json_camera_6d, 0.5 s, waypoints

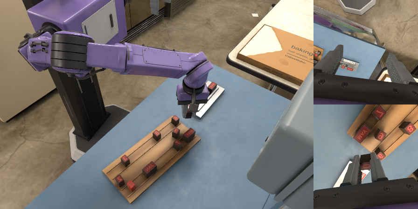R 113 29 850, 0 65 76, -100 6 -6, 23. L 17 -384 929, 0 64 77, 47 -68 57, 94. Camera 773, 0 -64 -76
{"right": {"position": [0.113, 0.029, 0.850], "rotation": [0.084, 0.760, -0.644, -0.996, 0.061, -0.058], "gripper": 0.023}, "left": {"position": [0.017, -0.384, 0.929], "rotation": [-0.885, -0.356, 0.300, 0.466, -0.677, 0.570], "gripper": 0.094}}

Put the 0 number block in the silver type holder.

{"right": {"position": [0.181, -0.051, 0.941], "rotation": [-0.602, 0.613, -0.512, -0.799, -0.460, 0.388], "gripper": 0.000}, "left": {"position": [0.017, -0.384, 0.929], "rotation": [-0.885, -0.355, 0.300, 0.465, -0.676, 0.571], "gripper": 0.094}}
